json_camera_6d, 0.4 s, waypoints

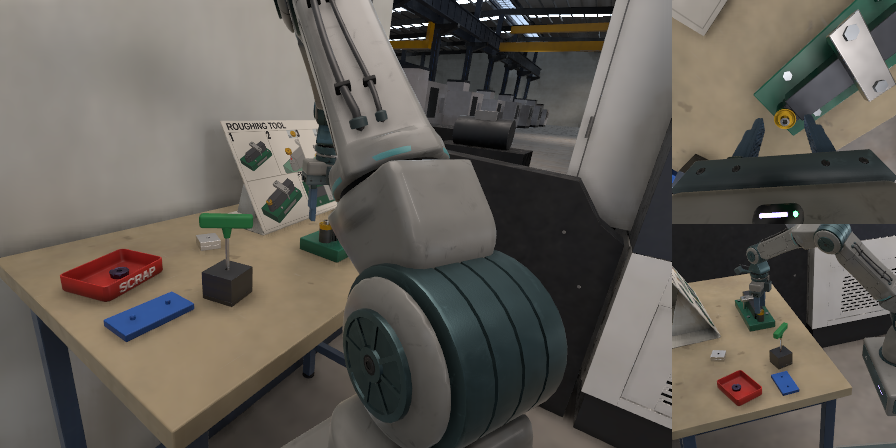R -21 -21 812, -8 94 33, 94 -3 33, 53. Base. Camera 338, 8 -94 -32
{"arm": {"position": [-0.021, -0.021, 0.812], "rotation": [-0.317, -0.339, 0.886, 0.945, -0.031, 0.326], "gripper": 0.053}, "base": [0.000, 0.000, 0.000]}

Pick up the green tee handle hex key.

{"arm": {"position": [-0.041, -0.052, 0.773], "rotation": [-0.658, -0.415, 0.629, 0.744, -0.231, 0.627], "gripper": 0.110}, "base": [0.000, 0.000, 0.000]}
